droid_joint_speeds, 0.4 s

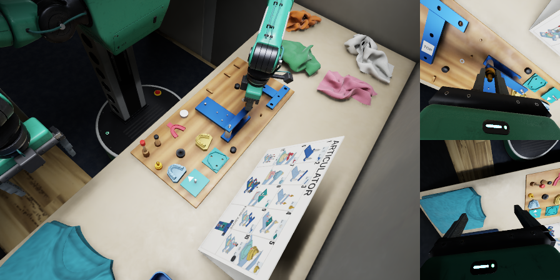R joints 7 107 5 110 110 -96 21, 429 -522 1085, 0 0 -100, 0 100 0, 110. L joints 91 24 -93 92 90 -87 -87, 605 57 911, 1 1 -100, 41 -91 0, 22. Torso joints 568. Base. Camera 805 -487 1612, -26 42 -87, 77 63 7

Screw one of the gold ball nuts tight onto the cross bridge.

[0.01, -0.03, -0.03, 0.02, -0.03, 0.02, 0.01, 0.00, -0.06, 0.00, 0.03, 0.00, -0.05, 0.00, -2.04, 0.99, 0.018, 0.000, 0.000, 0.000]
